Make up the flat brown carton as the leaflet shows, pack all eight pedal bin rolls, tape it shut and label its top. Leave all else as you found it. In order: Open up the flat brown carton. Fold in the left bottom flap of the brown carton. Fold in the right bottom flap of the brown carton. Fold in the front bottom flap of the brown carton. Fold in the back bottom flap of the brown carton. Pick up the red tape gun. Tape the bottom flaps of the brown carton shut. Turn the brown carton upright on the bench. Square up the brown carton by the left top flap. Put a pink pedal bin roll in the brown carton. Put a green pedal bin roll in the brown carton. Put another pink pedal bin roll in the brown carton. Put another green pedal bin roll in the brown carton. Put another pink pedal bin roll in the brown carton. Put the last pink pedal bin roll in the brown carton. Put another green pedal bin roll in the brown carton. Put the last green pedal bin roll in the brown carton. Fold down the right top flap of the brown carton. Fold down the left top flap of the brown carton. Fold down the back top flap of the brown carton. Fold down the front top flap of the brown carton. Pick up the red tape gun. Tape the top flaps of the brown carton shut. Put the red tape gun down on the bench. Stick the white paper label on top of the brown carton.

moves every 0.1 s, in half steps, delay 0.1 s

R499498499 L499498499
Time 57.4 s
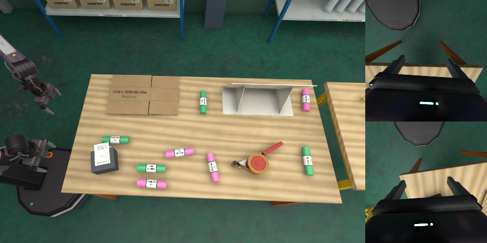C566 R336752314500600500510500599110e268731264 L320760394500600500510500599110e273664444

R499494499 L499494499
R499486499e501486501 L497484500e500484500
R497472497e500470500 L496470499e503468500
R496460499e501460501 L497458497e501460499
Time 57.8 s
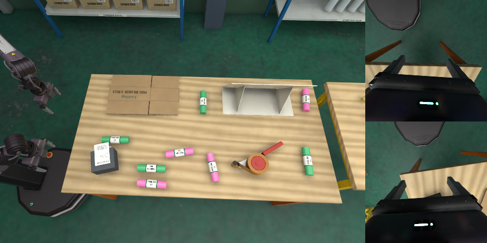C566 R336750314500600500510500599110e268730264 L320758394500600500510500599110e273663444

R496450499e504458504 L497450497e497464500
R499450499e506458503 L496450499e497464500
R499454499e504458501 L497454500e497460500
R497458497e501458501 L499458499e503456500
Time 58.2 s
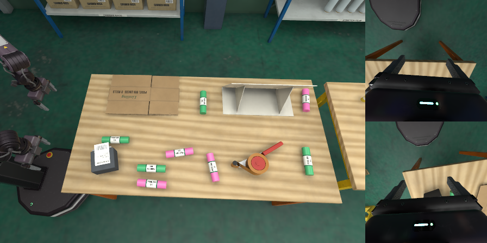C566 R336739314500600500510500599110e268721265 L320747394500600500510500599110e272655444

R497460497e501458501 L499460499e506454500
R499458499e503458503 L499456499e503456500
R499458499e503458503 L497458500e503456500
R497460497e501460501 L497458497e503456500
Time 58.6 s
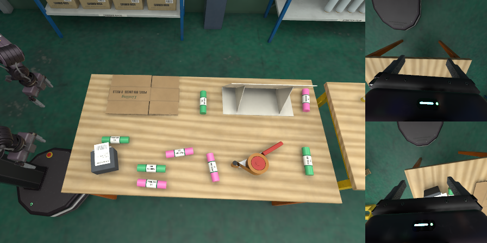C566 R336730314500600500510500599110e268711265 L320738394500600500510500599110e272645444

R497462497e501460501 L497460497e503458500
R499458499e503460503 L499458499e500460500
R499460499e501460501 L497460500e503458500
R497470497e499460499 L496470499e508450500
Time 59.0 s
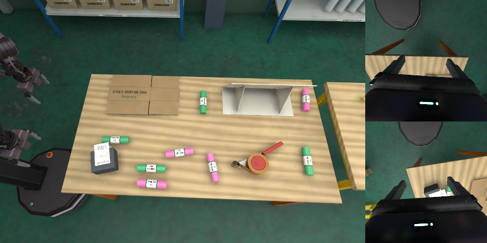C566 R336721314500600500510500599110e268702265 L320729394500600500510500599110e272636444

R497486497e499474499 L497484497e511462500
Le506486500
L497498500
hold
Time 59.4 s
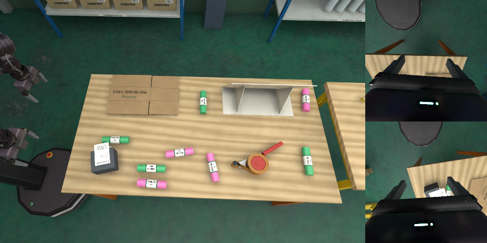C566 R336718314500600500510500599110e268697264 L320726394500600500510500599110e274629444

hold
hold
R499498499
R510502499500496494500
R527506499497490486500
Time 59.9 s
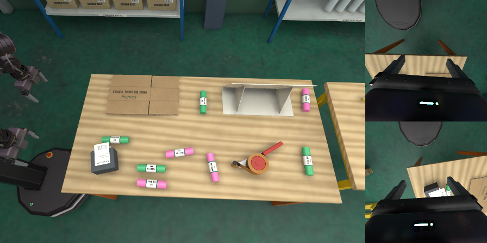C566 R336718314500600500510500599110e268697264 L320726394500600500510500599110e273630444

R541512498493484479500
R558516501491478472500
R569518504493472467500e532494476
R578520507493464465500e535492470
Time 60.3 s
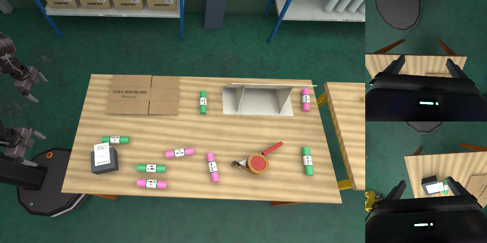C566 R346721315516599496499504600110e273696260 L320726394500600500510500599110e273630444

R581524512491458463500e544486462
R578528512491452466500e547480456
R571534511494448472500e548476452
R561542504496444476500e548472449
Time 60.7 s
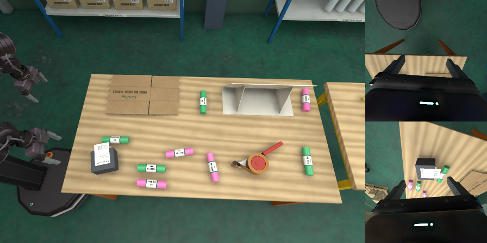C566 R364727317542591499470515594110e281693251 L320726394500600500510500599110e273630444

R545550494496444484500e547468448
R530554482497446494500e545464449
R517554466499450504500e541460450 Le508490500
R503554449500454511500e538458453
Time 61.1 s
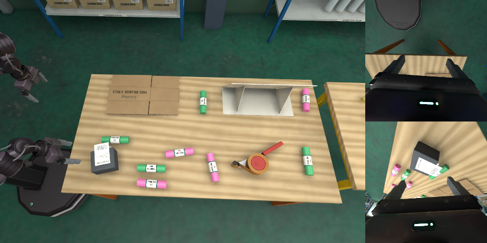C566 R375738316549586515437524574110e292686239 L320726394500600500510500599110e273631444

R493548436500462517500e534458455
R486538429500470520500e530460462
R481528428501478521500e524462467
R479520431501484521500e518466473
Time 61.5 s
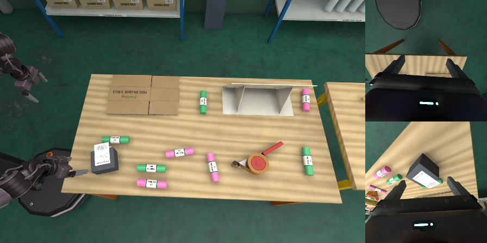C566 R374749303533590527415515551110e299677229 L320726394500600500510500599110e273631444

R479510439501488518500e515470479
R483504452501492516500e514478486
R487502468500496511500e510486493
R493500482e507492499
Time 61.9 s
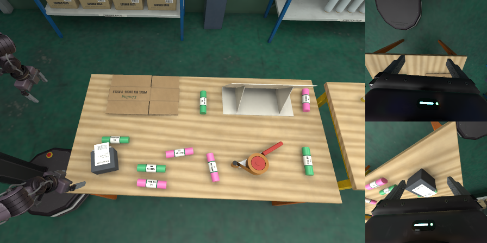C566 R370752290517594531410502543110e301671223 L320726394500600500510500599110e273630444

hold
hold
hold
hold
hold
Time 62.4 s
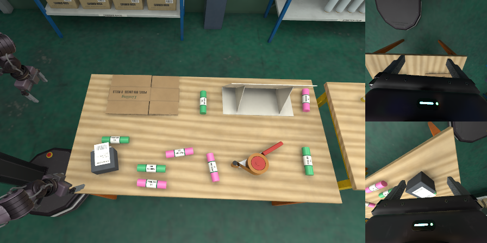C566 R370752288514594531409500542110e302670222 L320726394500600500510500599110e273630444

R497496497
hold
hold
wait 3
L496500499500504500500
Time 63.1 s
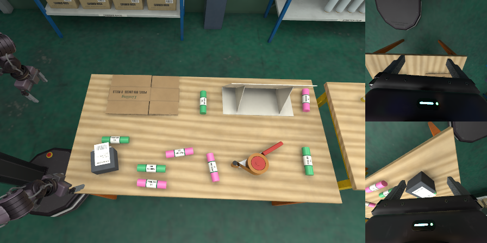C566 R370752288515594531409500542110e302670222 L320726394500600500510500599110e273630444

L496504499499506499500
L496506499497508500500
L494508497496512501500e501504499
L493510496496516501500e499510499
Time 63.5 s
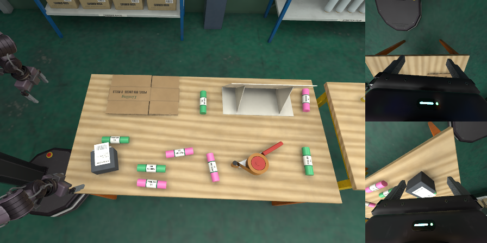C566 R370752288515594531409500542110e302670222 L320728394499600498516502599110e272631444

L494512494496518499500e497512497
L494516492494520500500e494516500
L493518487492524500500e494518497
L494520483492526497500e493522496
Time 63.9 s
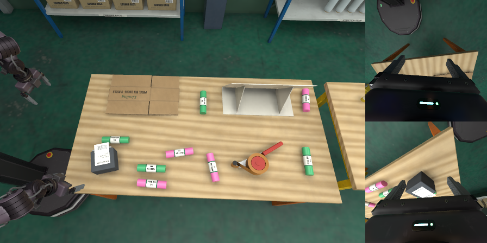C566 R370752288515594531409500542110e302670222 L319732392498600494530506595110e270635443

L491524480492530497500e493526496
L494524475489534497500e496532493
L494526466487538496500e496538490
L496528459486540494500
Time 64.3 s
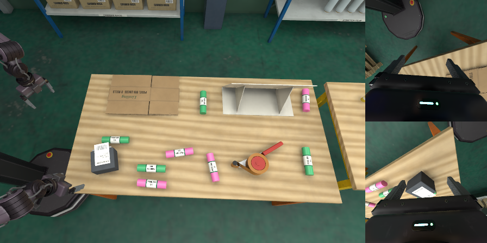C566 R370752288515594531409500542110e302670222 L319737387498599486553513584110e268641442

L497530452484544493500
L496530445486548492500e506548483
L496530436484552490500e513548482
L500528429482556487500e515550479
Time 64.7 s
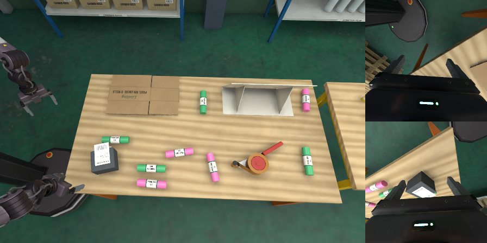C566 R370752288515594531409500542110e302669222 L318745376496597476579518558110e268650439

L501528422482560485500e520552474
L500526415482562482500e525550472
L498522411482566479500e531548469
L498518408483570477500e537544466
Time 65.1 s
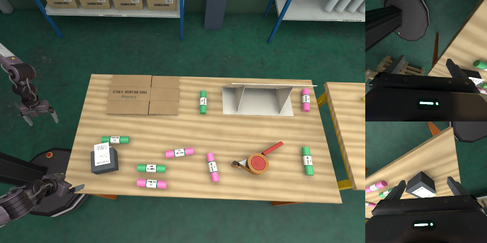C566 R370752288515594531409500542110e302670222 L318751358494593464598512513110e272661434

L500516407483572475500e544542462
R496500499 L498514405483574472500e548538460
L497512407484576468500e552532459
L495510411486578466500e555526456
